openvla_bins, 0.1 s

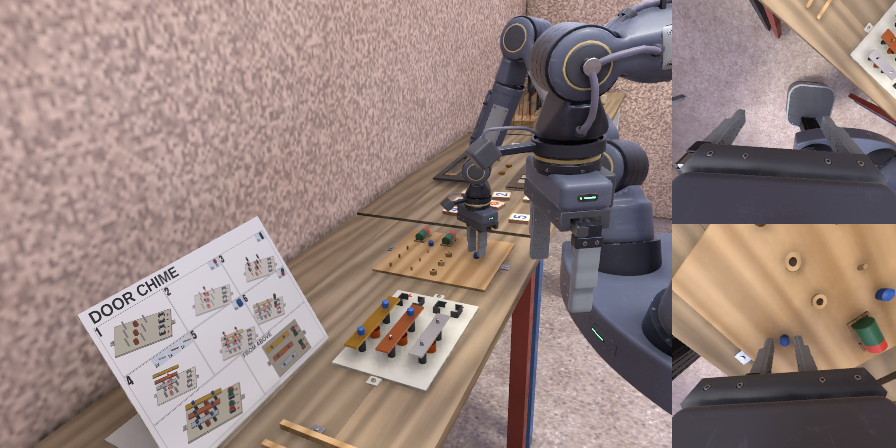R 371 67 1407, 9 92 37, -41 -31 86, 29. L 244 52 587, 9 92 38, 1 -38 93, 110. Base. Camera 651, -9 -92 -38

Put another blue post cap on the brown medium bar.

128 130 129 128 128 128 67 128 128 128 128 128 128 255 128 128 128
